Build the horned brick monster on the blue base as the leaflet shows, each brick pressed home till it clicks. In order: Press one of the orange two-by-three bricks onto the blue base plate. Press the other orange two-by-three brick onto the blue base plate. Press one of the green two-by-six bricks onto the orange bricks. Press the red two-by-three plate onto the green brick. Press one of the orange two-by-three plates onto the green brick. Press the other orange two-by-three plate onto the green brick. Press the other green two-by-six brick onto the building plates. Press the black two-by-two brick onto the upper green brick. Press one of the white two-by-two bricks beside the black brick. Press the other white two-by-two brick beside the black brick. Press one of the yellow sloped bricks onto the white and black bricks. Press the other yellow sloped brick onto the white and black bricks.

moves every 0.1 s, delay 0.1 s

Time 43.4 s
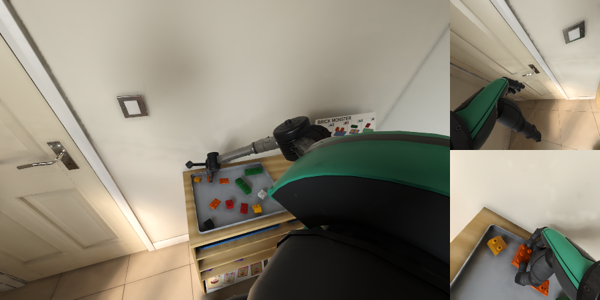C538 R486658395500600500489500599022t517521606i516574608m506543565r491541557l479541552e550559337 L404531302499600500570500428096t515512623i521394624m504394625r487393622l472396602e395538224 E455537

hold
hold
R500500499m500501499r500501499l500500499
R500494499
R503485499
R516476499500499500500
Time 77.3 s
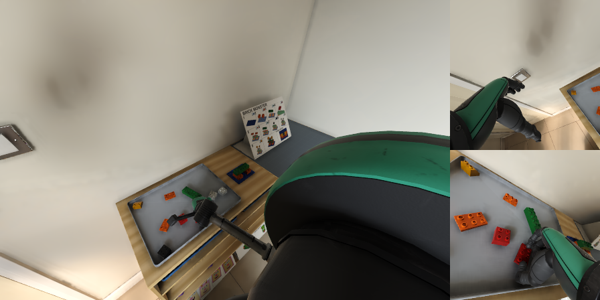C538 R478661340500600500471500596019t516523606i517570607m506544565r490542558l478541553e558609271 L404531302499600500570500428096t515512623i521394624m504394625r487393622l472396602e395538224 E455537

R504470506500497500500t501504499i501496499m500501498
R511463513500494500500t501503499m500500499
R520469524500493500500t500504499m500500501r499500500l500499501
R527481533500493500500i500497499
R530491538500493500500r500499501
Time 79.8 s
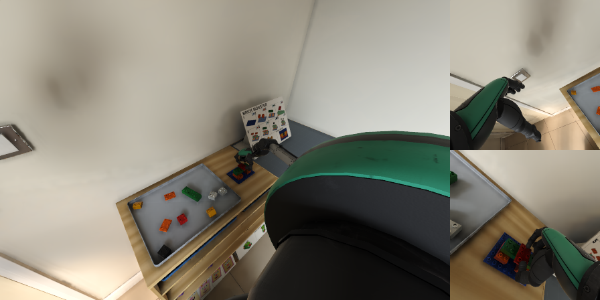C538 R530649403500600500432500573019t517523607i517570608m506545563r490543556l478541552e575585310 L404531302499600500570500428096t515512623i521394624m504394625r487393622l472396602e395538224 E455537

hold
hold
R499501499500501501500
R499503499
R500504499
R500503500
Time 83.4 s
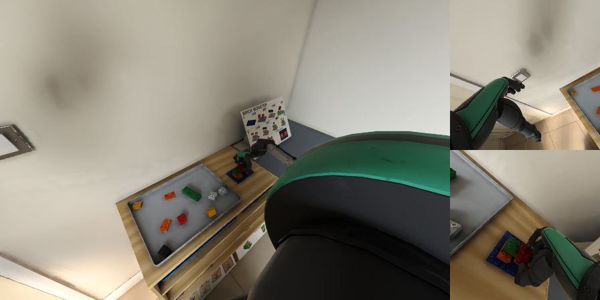C538 R529651404502600496432504574024t517519607i517572606m506545563r489543556l478542551e572585312 L404531302499600500570500428096t515512623i521394624m504394625r487393622l472396602e395538224 E455537

R497493499
R493486497500501500500
R478485490500502500500t500501500m500499504r500498502l500499501
R460489482500503500500t500501499m500500506r500499504l501498505
R450494478500503500500m500500506l500499503
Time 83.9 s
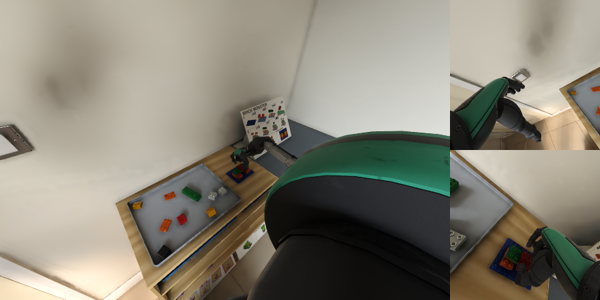C538 R519646400502600496435504576024t516519607i516574608m506544567r490541558l478541553e573586311 L404531302499600500570500428096t515512623i521394624m504394625r487393622l472396602e394538224 E455537

R448498478501503501500m500500506r500499506l501499505
R449499478501503501500m500499505l501499504
R449500477500503500500r500499504
R449499478500503500500m500500502l500500502
R449499478501503500500r500500502l500500501
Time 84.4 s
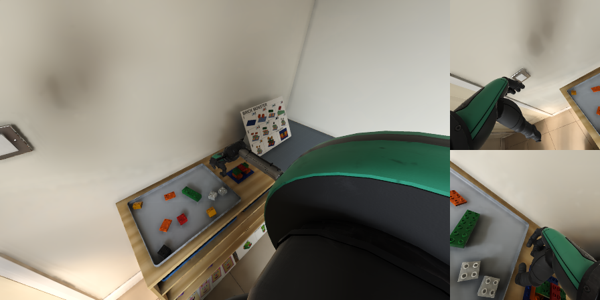C538 R491646388501600497439503579023t516520606i516574608m506543574r490540565l479539559e563593309 L404531302499600500570500428096t515512623i521394624m504394625r487393622l472396602e395538224 E455537

R449499478501503500500
R449499477501503501500
R449500477501503501500
R450500478501503500500
R450499478501503500500
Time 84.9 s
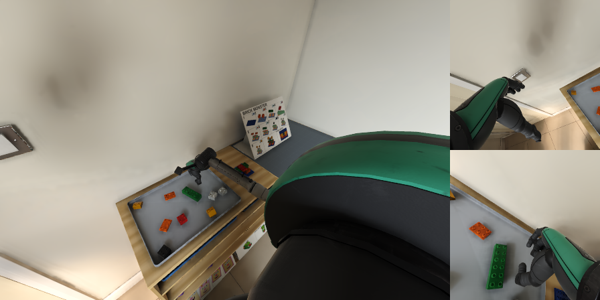C538 R464646377501600498444502583024t516520606i516574608m506544574r490540566l478539559e545599307 L404531302499600500570500428096t515512623i521394624m504394625r487393622l472396602e395538224 E455537

R449500478500503500500
R450506479500503500500
R453512480501503501500
R469517486501502501500
R488520494501502500500
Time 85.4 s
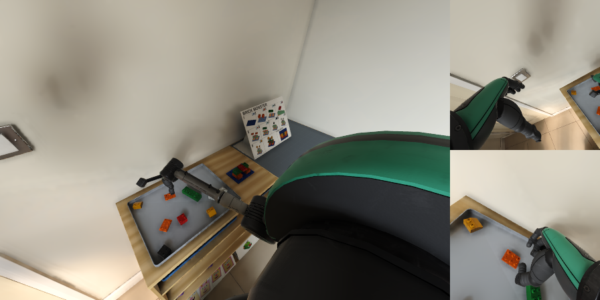C538 R439650366500600499448501586024t516520606i516574608m506544574r490540566l478539559e526600304 L404531302499600500570500428096t515512623i521394624m504394625r487393622l472396602e395538224 E455537

R499515499
R501508500
hold
hold
R500500500
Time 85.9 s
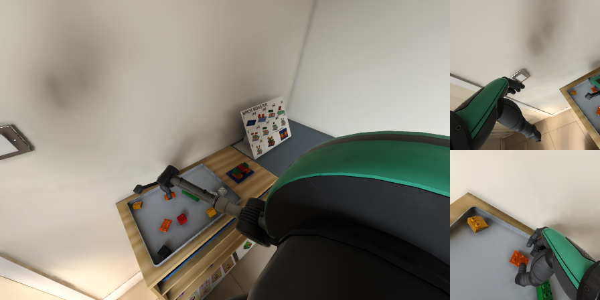C538 R439655366500600499449501586024t516520606i516574608m506544574r490540566l478539559e524601303 L404531302499600500570500428096t515512623i521394624m504394625r487393622l472396602e395538224 E455537

hold
hold
R501503500i500498500
R501506499t501504500i501495500
R501507498
R501506499t501505500i501495500
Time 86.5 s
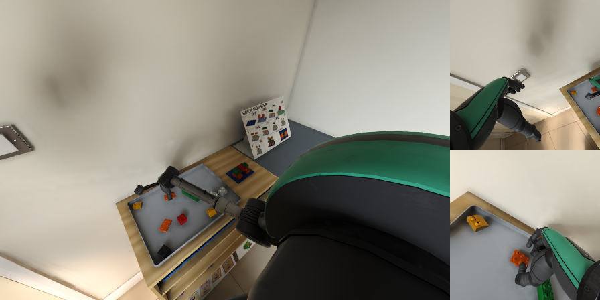C538 R439657366500600500449501586020t516522606i517570608m506544574r490540566l478539559e524601302 L404531302499600500570500428096t515512623i521394624m504394625r487393622l472396602e395538224 E455537

R501507499501500501500i500496500
R500507499
R500507499t500502500i500499500
R500506500t500498500i500499500
R500506500t500501499i501496499m500500499r500500499l501500499
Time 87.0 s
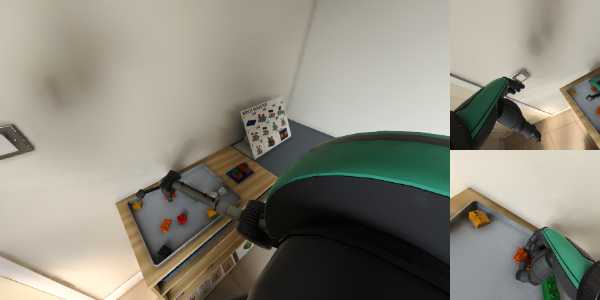C538 R439660366500600500449500586013t517526607i517566608m506544574r490540566l478539559e524601302 L404531302499600500570500428096t515512623i521394624m504394625r487393622l472396602e395538224 E455537

R500505500t500499500i500499500m500499500r501500500l501500500
Rt500504499i500498499m500500499r500500499
Rt500502501i499502501m500500501r500500501l500500501
Rt500502500i499503501
hold
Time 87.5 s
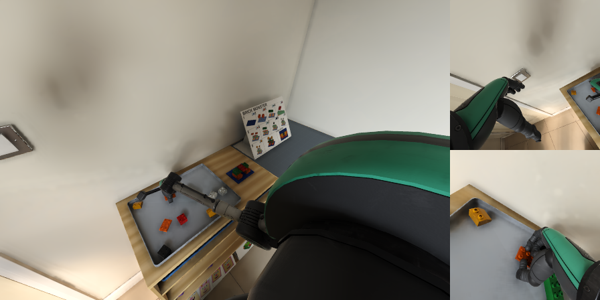C538 R439662366500600500449499586010t517529606i518565607m506543575r490540567l479539560e524601302 L404531302499600500570500428096t515512623i521394624m504394625r487393622l472396602e395538224 E455537

Rt500502500i500498501
Rt500504501i500496501
Rt501504500i501496500r500500499
Rt501499500i501495500
Rt500501499i500498499
Rt500504498i500496498m500500497r500500498l500500498
R500502499t501508497i501494497r500500497
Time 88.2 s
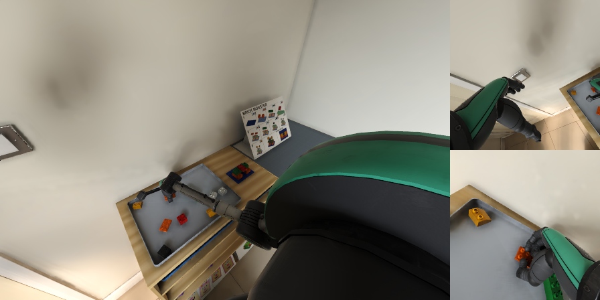C538 R439662366499600500449499586008t517529606i518562608m506543574r490540566l479539560e524601302 L404531302499600500570500428096t515512623i521394624m504394625r487393622l472396602e395538224 E455537

Ri501493497m500500497r500500497l501500497
Rt501508497i502492497m500500497r500500497
Rm500500497r500500497l501501497
Rm500500497r500500497
hold
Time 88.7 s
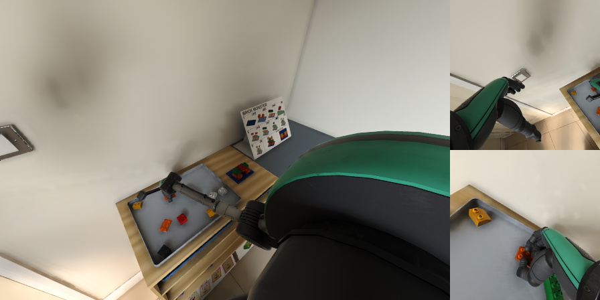C538 R439662366499600501449499586007t518530607i519562608m506544569r490540561l479540555e524601302 L404531302499600500570500428096t515512623i521394624m504394625r487393622l472396602e395538224 E455537

Rm500500497r500501497l500500498
hold
Rt500508496m500500497r500501497l500500498
R500501500
R500493500m500501498r500501499l500501499
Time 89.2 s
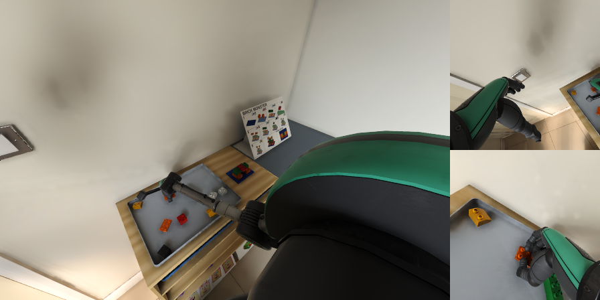C538 R439662366499600501449499586007t518530607i519562608m507544565r490541557l479540552e524601302 L404531302499600500570500428096t515512623i521394624m504394625r487393622l472396602e395538224 E455537

R502483500500499500500
R510469505500498500500
R521461510499498500500i501491495m500501499r499501499l500501499
R534469517499497500500
R545483522500496500500
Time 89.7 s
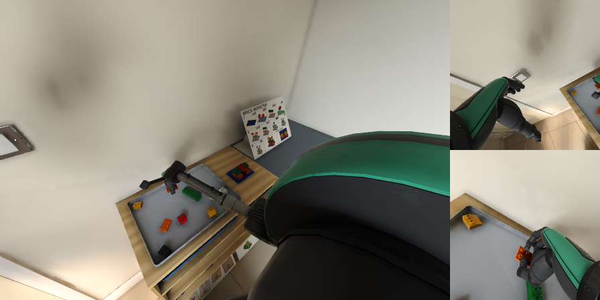C538 R448647370499600500447499585008t517531607i518562608m506545563r490542556l478542551e534601305 L404531302500600500570500428096t515512623i521394624m504394625r487393622l472396602e395538224 E455537

R550492525500496499500
R550495526499497499500
R550496526499497500500t501506497i501492496r500501500
R550497525500497500500t500504498i500495497
R550498525500497500500t500503499m500499501r500500501l500500501
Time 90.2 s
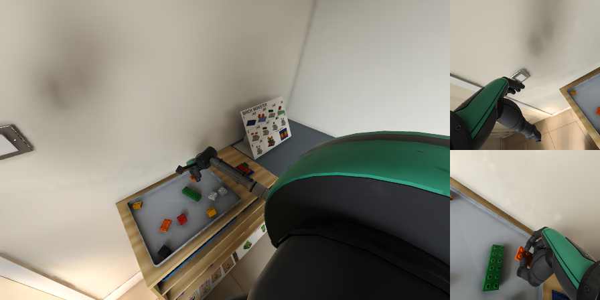C538 R475644383500600500441500581008t517531607i518562608m506545563r490543556l478542551e553597308 L404531302500600500570500428096t515512623i521394624m504394625r487393622l472396602e395538224 E455537

R550499525499497500500l501499501
R550499525500497500500i501496498m500499502r500499501
R550499525500497500500
R550499525500497500500r500500501
R550499526500497500500
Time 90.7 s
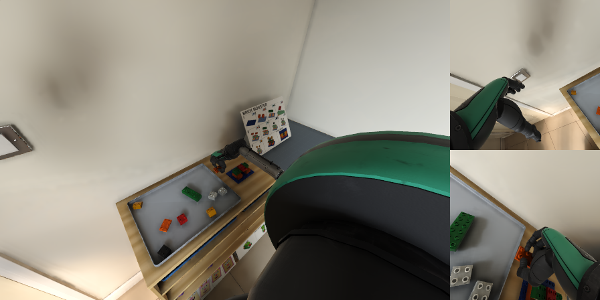C538 R502644396500600500437500577007t517530607i518562608m506544565r490542557l479541552e568589311 L404531302500600500570500428096t515512623i521394624m504394625r487393622l472396602e395538224 E455537

R551499525500497500500t500504498i500495498
R551500525500497499500t500505497i501494497m500501499r500500499
R550501526500497499500t500506497r500501499l500501499
R547503525500497500500t500507497i501493497m500501498r500501498
R533509516500498500500t501508496i502492496
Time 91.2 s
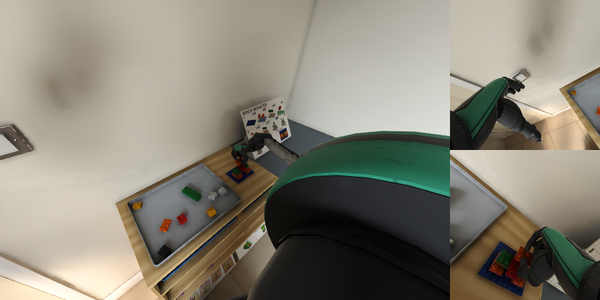C538 R529644410500600499432500574008t517531607i518562608m506545564r490543557l478542551e572582315 L404531302499600500570500428096t515512623i521394624m504394625r487393622l472396602e395538224 E455537

R517512508
R506510503i502491496
R501505501
R499502500
hold
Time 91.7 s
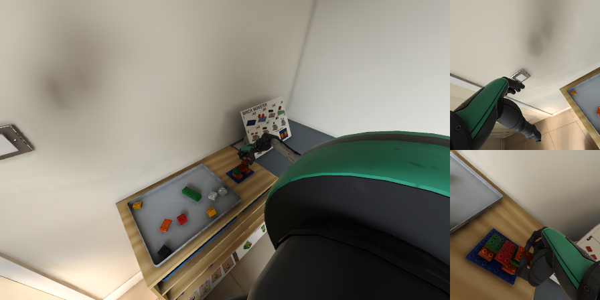C538 R534649412500600499432500573008t518531607i519562608m506545563r490543556l478542551e570582317 L404531302499600500570500428096t515512623i521394624m504394625r487393622l472396602e395538224 E455537

hold
R500500500500499500500
hold
hold
R500500499
R500501497501502501500
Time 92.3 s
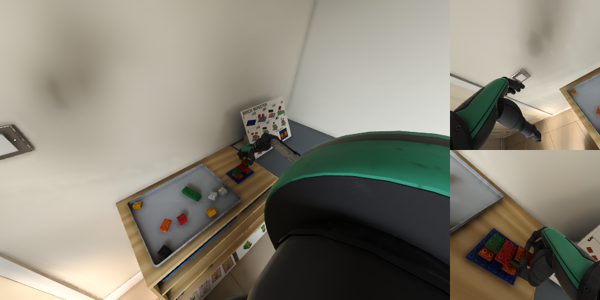C538 R534649412500600499431500572008t518531607i519562608m506545563r490543556l478542551e570583317 L404531302499600500570500428096t515512623i521394624m504394625r487393622l472396602e395538224 E455537

R501502496501503502500
R501503497501502502500
R500503499
R499502499
R500501499
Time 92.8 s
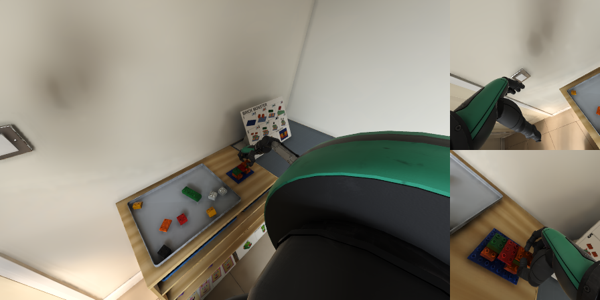C538 R534650411498600501433498574008t518531607i519562608m506545563r490543556l478542551e571584315 L404531302499600500570500428096t515512623i521394624m504394625r487393622l472396602e395538224 E455537

R501501499
R501502500
hold
R500502500
R499503500
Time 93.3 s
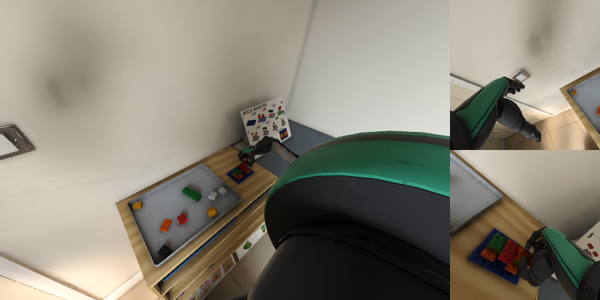C538 R534650411498600501433498574008t518531607i519562608m506545563r490543556l478542551e571584315 L404531302499600500570500428096t515512623i521394624m504394625r487393622l472396602e395538224 E455537

hold
R499505499
R500507499
R500509498
R500511498499500500500
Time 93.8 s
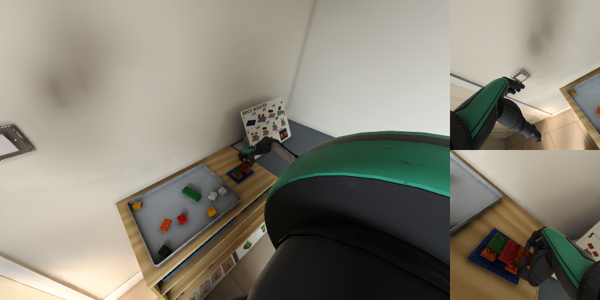C538 R534651411498600502433497575008t517531607i518562608m506545563r490543556l478542551e570584315 L404531302499600500570500428096t515512623i521394624m504394625r487393622l472396602e395538224 E455537

R500511498
R500501501500500500500
R500500500
hold
R500501500
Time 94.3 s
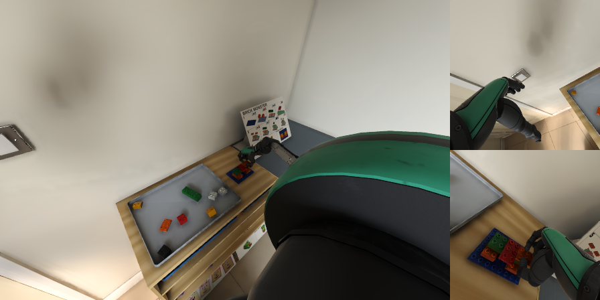C538 R534651411497600501433497575008t518531607i519562608m506545563r490543556l478542551e571584314 L404531302499600500570500428096t515512623i521394624m504394625r487393622l472396602e395538224 E455537

hold
hold
Rt501507497i501491496
R500501499499500500500t500503499i500496498
Rt500499500i500501500
hold
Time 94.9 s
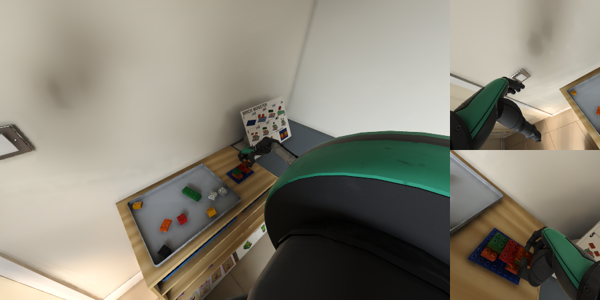C538 R534651410497600501433498575008t517530606i518563608m506545563r490543556l478542551e570584315 L404531302499600500570500428096t515512623i521394624m504394625r487393622l472396602e395538224 E455537

Rt500498500i500502500
R500500500t500497501i500503501
Rt500497501
Rt500497500i500503500
Ri500503500
Rt500498500
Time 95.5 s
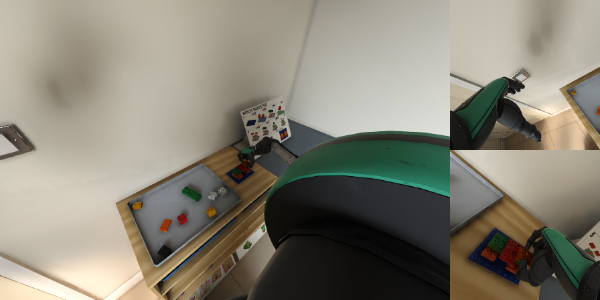C538 R534651410497600501433498575014t517527606i518566608m506545563r490543556l478542551e570584315 L404531302499600500570500428096t515512623i521394624m504394625r487393622l472396602e395538224 E455537

R500499500
R498493498500499500500i499501500m500499503r500499502l500499502
R495486495500498500500t500502499i499498499m500498511r500497510l501497508
R484485485500496500500t500505498i500495498m500498509r500498507l501498506
R470489473500493500500t500501500i499500500m500500507r500499507l501499506
R462494465500491499500t500500501i500501501r500500502l500500502
